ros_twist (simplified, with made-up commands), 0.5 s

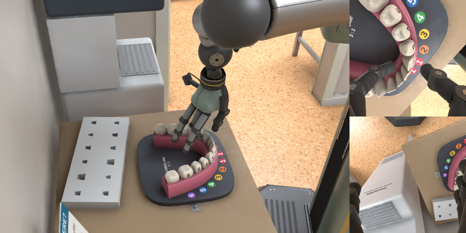R 337 -1 271, 0 0 -100, 0 100 0, 126, tips 0 -75 145, 23 74 147, 0 74 147, -23 74 147. L 368 208 94, 1 0 -100, -71 -70 0, 33, tips 0 26 144, 23 -89 139, 0 -24 146, -23 -89 139. Camera 364 1017 790, 9 -77 -63, -99 -12 2

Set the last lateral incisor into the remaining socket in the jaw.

right_twist: {linear: {x: 0.000, y: 0.000, z: 0.000}, angular: {x: 0.00, y: 0.00, z: 0.00}}
right_gripper: {position: 0.126}
right_thumb: {thumb_x: 0.000, thumb_y: 0.000, thumb_z: 0.000}
right_index: {index_x: 0.000, index_y: 0.000, index_z: 0.000}
right_middle: {middle_x: 0.000, middle_y: 0.000, middle_z: 0.000}
right_ring: {ring_x: 0.000, ring_y: 0.000, ring_z: 0.000}
left_twist: {linear: {x: 0.086, y: 0.007, z: 0.147}, angular: {x: -0.01, y: 0.00, z: 0.00}}
left_gripper: {position: 0.036}
left_thumb: {thumb_x: 0.000, thumb_y: -0.002, thumb_z: 0.001}
left_index: {index_x: 0.000, index_y: -0.012, index_z: -0.010}
left_middle: {middle_x: 0.000, middle_y: 0.000, middle_z: 0.000}
left_ring: {ring_x: 0.000, ring_y: -0.015, ring_z: -0.010}
